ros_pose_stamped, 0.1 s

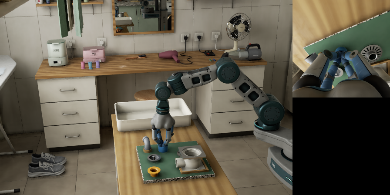R 581 -289 870, 1 0 -100, -26 97 0, 0, tips 0 -8 158, 8 0 159, 0 9 158, -9 0 158. Base. Camera 1031 1135 1675, -24 -90 -36, -96 26 -3
pose: {position: {x: 0.5809, y: -0.2892, z: 0.8701}, orientation: {x: -0.132, y: 0.991, z: -0.001, w: 0.003}}
gripper: {position: 0.0000}
thumb: {thumb_x: 0.0000, thumb_y: -0.0084, thumb_z: 0.1579}
index: {index_x: 0.0085, index_y: 0.0000, index_z: 0.1587}
middle: {middle_x: 0.0000, middle_y: 0.0087, middle_z: 0.1583}
ring: {ring_x: -0.0086, ring_y: 0.0000, ring_z: 0.1582}
base: {forward: 0.0000, left: 0.0000, turn_left: 0.000}

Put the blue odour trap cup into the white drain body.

pose: {position: {x: 0.5807, y: -0.2892, z: 0.8641}, orientation: {x: -0.132, y: 0.991, z: 0.000, w: 0.001}}
thumb: {thumb_x: 0.0000, thumb_y: -0.0020, thumb_z: 0.1509}
index: {index_x: -0.0045, index_y: 0.0000, index_z: 0.1467}
middle: {middle_x: 0.0000, middle_y: -0.0038, middle_z: 0.1468}
ring: {ring_x: 0.0039, ring_y: 0.0000, ring_z: 0.1467}
base: {forward: 0.0001, left: 0.0000, turn_left: 0.000}
